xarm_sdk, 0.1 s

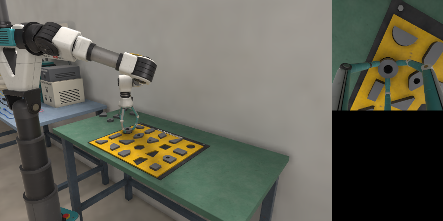R 393 -318 29, 0 0 -100, -41 -91 0, 51, tips 0 -31 198, 28 17 199, -28 17 199. Base. Camera -748 -984 572, 89 33 -31, 34 -94 0
arm.set_servo_cartesian([392.7, -318.4, 28.8, 179.9, 0.0, -24.1])
arm.set_gripper_position(248)
arm.move_thumb(0.0, -30.5, 197.8)
arm.move_index(28.1, 17.0, 198.7)
arm.move_middle(-27.9, 16.5, 198.7)
base.move(0.0, 0.0, 0.0)

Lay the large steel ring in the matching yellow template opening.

arm.set_servo_cartesian([393.2, -317.5, 23.5, 179.9, 0.0, -24.1])
arm.set_gripper_position(175)
arm.move_thumb(0.0, -3.4, 189.8)
arm.move_index(-8.9, -5.9, 184.7)
arm.move_middle(8.4, -6.3, 184.7)
base.move(0.1, 0.0, 0.0)
